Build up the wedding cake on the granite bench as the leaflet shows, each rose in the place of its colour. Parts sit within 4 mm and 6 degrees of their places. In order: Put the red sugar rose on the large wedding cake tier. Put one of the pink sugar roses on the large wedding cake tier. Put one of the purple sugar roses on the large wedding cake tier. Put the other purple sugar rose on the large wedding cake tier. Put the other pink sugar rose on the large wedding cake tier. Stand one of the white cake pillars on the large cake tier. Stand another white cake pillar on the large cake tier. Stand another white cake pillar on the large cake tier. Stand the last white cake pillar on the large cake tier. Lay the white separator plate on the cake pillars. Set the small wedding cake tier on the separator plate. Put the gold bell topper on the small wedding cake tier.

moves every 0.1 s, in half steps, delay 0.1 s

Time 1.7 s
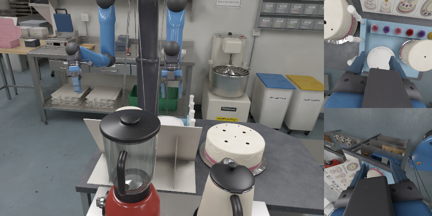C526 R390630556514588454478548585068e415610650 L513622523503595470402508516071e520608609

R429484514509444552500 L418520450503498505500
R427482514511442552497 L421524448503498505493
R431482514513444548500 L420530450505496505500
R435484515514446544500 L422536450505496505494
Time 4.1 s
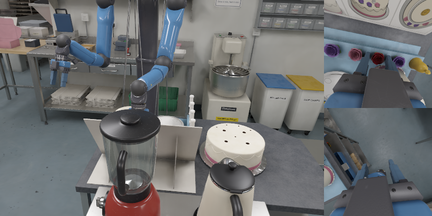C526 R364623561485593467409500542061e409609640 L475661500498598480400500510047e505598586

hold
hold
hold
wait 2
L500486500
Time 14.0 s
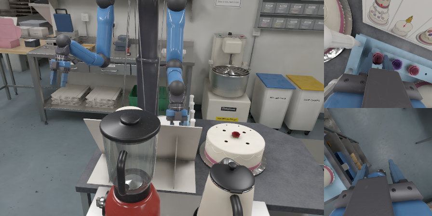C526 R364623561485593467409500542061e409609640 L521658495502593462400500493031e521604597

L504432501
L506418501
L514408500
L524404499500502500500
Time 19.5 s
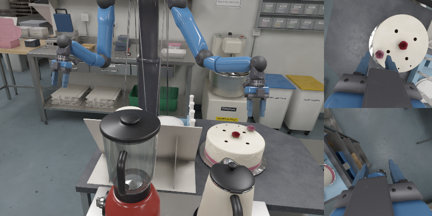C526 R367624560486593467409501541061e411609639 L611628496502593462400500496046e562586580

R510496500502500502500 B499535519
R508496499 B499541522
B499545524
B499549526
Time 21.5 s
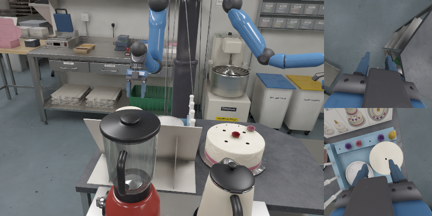C526 R470624529495593465401500515061e492609616 L723629533511593464405500469046e653586601

hold
hold
hold
hold
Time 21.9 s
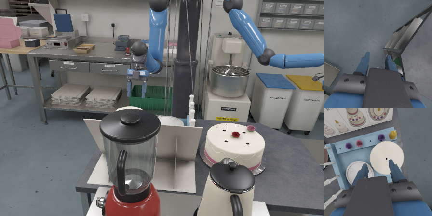C526 R471623529494593465401500515061e492609616 L724629533511593464405499469046e653586601

R505506494500494500500 L486496502
R516512485502488501496 L471496502
R533520471504478500500 L447498505
R548530458504468500493 L427496506
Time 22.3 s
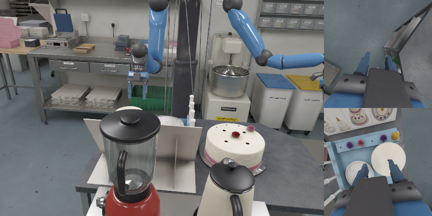C526 R473625526497594465400499508061e492609616 L719629533511593464405500469046e651588602

R555538446504460502500 L411494508502502501500
R561544442503456499500 L400492507
R564544441503454499500 L397494508
R564542441501452498494 L397494508500502500500
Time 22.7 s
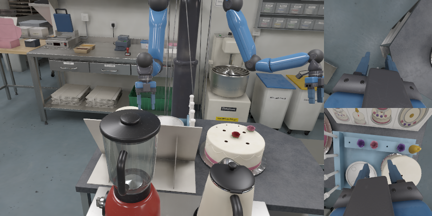C526 R487635514507595469403500477054e493607608 L698627535511593464405500470046e638597606

R564542441499448497500 L397494508502502501500
R563544443496448498500 L399494509
R556542449495454498500 L400494507
R548540458495464496500 L397492508502502501500
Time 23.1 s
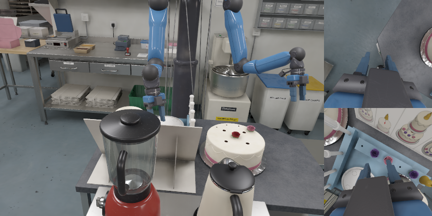C526 R501645501519595474419500442048e494603597 L676626537511593465404500471046e625604613

R527532475497478497500 L397492508
R509522489498490499497 L399492509
R503510499498496499497 L405494510
R502502501498500499497 L417494508500502500500
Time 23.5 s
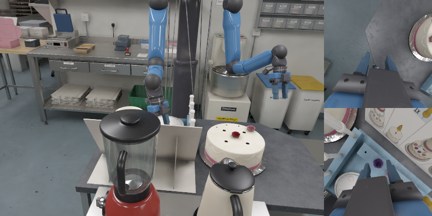C526 R506651497524594476428500431047e495601591 L653624539511593465404501472046e614607619

L441496504
L464498501
L483500499
L496500500
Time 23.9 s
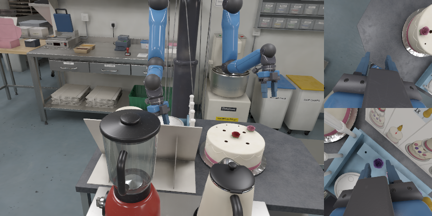C526 R506651497524594475428500431045e495601591 L642623540511593465404501472046e610609624

R500500500
hold
hold
hold
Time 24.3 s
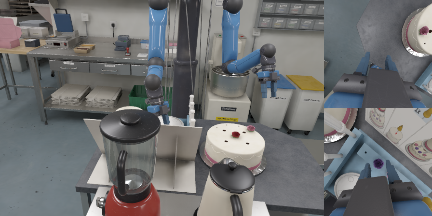C526 R506651497524594475428500431045e495601591 L642623540511593466404501472046e609609624

R500508500
R503520499500498500500
R503532499
R503538499
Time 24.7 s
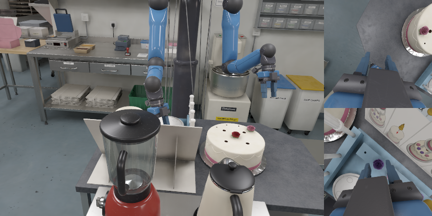C526 R506655496524594475428500430045e495601591 L642623540511593465404501472046e609609624

R500532500499500502500
R500522500499500502475
R500512500
R500504500
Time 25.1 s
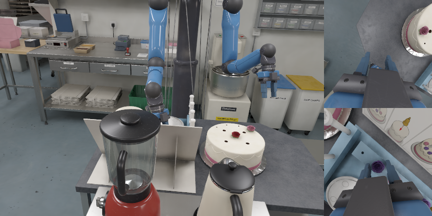C526 R506661496524594475428500430045e495601591 L642623540511593465404501472046e609609624

hold
hold
hold
hold
hold
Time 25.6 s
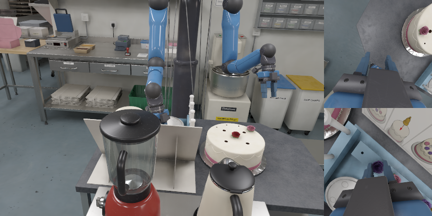C526 R506661496524594475428500430030e495601591 L642623540511593465404501472046e609609624

hold
R500486500
R500472500
R499458502
R501446503
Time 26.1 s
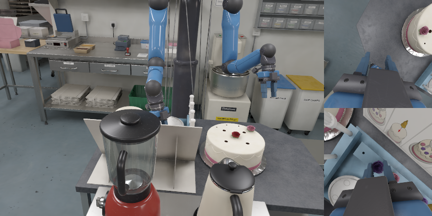C526 R506657496524594475428500430030e495601591 L642623540511593466404501472046e609609624

R508428502
R519414502
R536412503502502501500
R557418504
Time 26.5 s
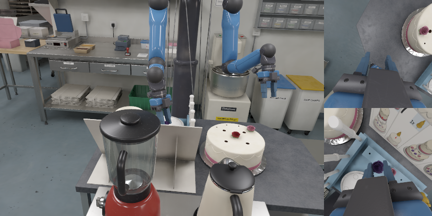C526 R509640497523594475428499430030e496601590 L642623540511593465404501472046e609609624

R579432505
R591450508501502498500
R599468510
R604482508
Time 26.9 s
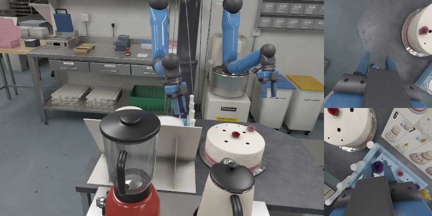C526 R527627498523594475427500432030e502599588 L642623540511593466404501472046e609609624

R606492509
R605500511500502500500
R605506511
R605512511
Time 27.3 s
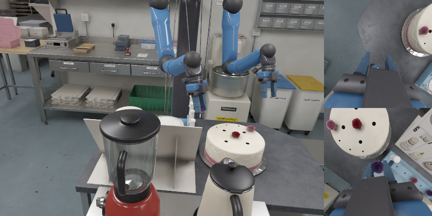C526 R551626500522594475426500432030e511597586 L642623540511593466404501472046e609609624

R604512508
R604512508498502499500
R605512511
R602514512
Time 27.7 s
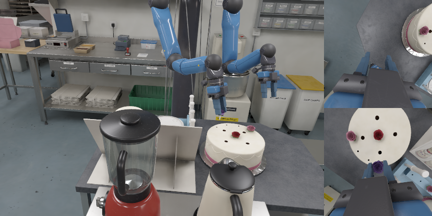C526 R575629502522594475426499433030e521593585 L642623540511593466404501472046e609609624

R597516509
R584518508
R552520506
R521520503
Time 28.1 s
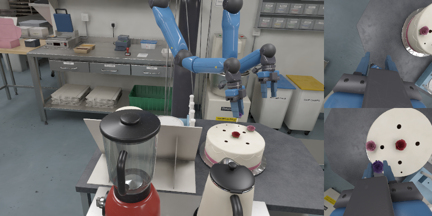C526 R595633504522594474426499433030e532587582 L642623540511593465404501472046e609609624

R504512500501502498500
hold
R498500499
hold
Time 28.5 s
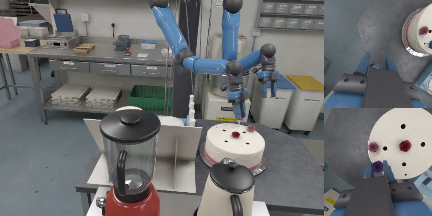C526 R596635504523594475425500434030e534586582 L642623540511593465404501472046e609609624

hold
hold
hold
hold
R500506500
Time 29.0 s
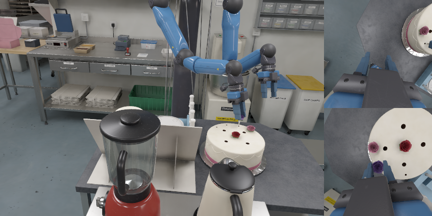C526 R596636504522594475425500434030e534586582 L642623540510593465404501472046e609609624

R500512500
R500514500
R500516500
R500522500
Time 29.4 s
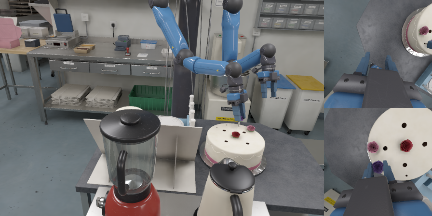C526 R596638504522594475425500434030e534586582 L642623540511593465404501472046e609609624

R500524500
R499522502
R499516502500500500516
R499512502
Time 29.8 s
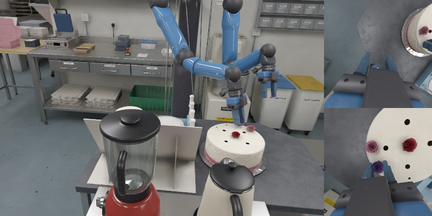C526 R596643504523594474425500434030e534586582 L642623540511593465404501472046e609609624

hold
hold
R500498500
hold
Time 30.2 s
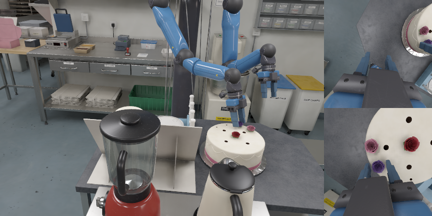C526 R596645504522594475425500434046e534586582 L642623540510593465404501472046e609609624

hold
R500500500
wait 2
R500486500
R497470501
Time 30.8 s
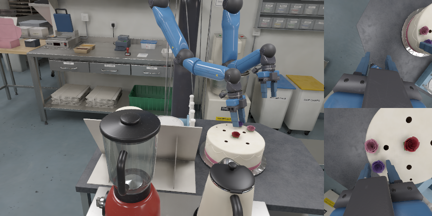C526 R596644504522594475425500434046e534586582 L642623540510593465404501472046e609609624

R485450500500502500500
R465438499502506501500
R437444498502508501500
R411460497504508500500
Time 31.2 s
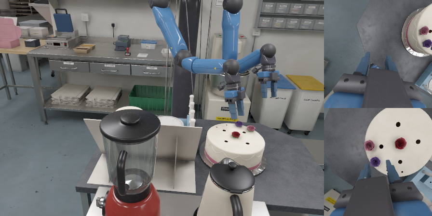C526 R591633504522594474423500436046e532587583 L642623540510593465404501472046e609609624

R399472496506512501500
R394480496506518501500
R392486495505522502500
R392490495507522503500
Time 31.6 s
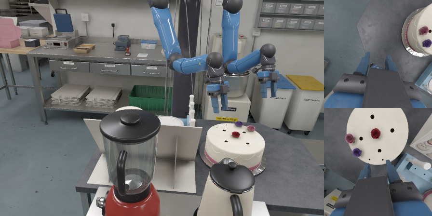C526 R568627503519595476417503445046e522593585 L642623540510593465404501472046e609609624

R394492496507520503500
R394494496505518502500
R392496497504518502500
R392496495504518502500
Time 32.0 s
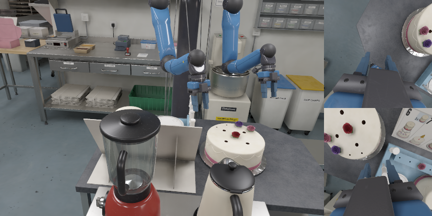C526 R545625502514596477409503458046e513596586 L642623540510593465404501472046e609609624

R392496495504516502500
R394496496504514502500
R394500496504516502500
R394502496504516502500
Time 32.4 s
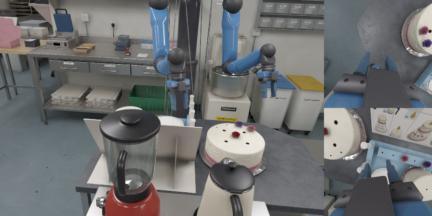C526 R521624501511597478405504470046e504598587 L642623540510593465404501472046e609609624

R394502496503516503500
R394504496505518504500
R394508496505520504500
R396512497503522503500
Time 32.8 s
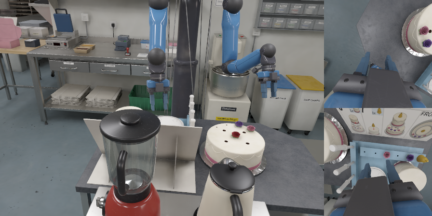C526 R497625500506598480402503483046e496598586 L642623540510593465404501472046e609609624

R396518497503522503500
R399524496503522503500
R403534495501518503500
R409546496501514503500
